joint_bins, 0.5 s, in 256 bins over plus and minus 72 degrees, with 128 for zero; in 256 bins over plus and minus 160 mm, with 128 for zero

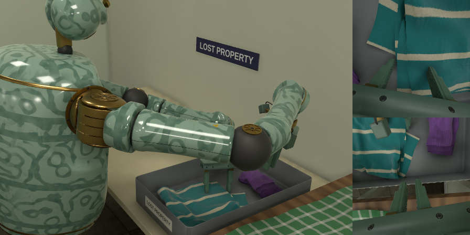R joints 92 51 -77 83 132 -115 -25, 548 -309 175, -7 17 -98, 99 10 -6, 16. L joints 76 -19 -76 38 96 -97 -27, 510 -139 19, -8 -13 -99, -93 37 3, 64. Torso joints 264. Base. Camera -215 -983 704, 51 77 -37, 84 -55 1

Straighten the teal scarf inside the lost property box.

128 128 128 128 128 128 128 37 125 135 127 144 130 122 139 102 128 128 128 128
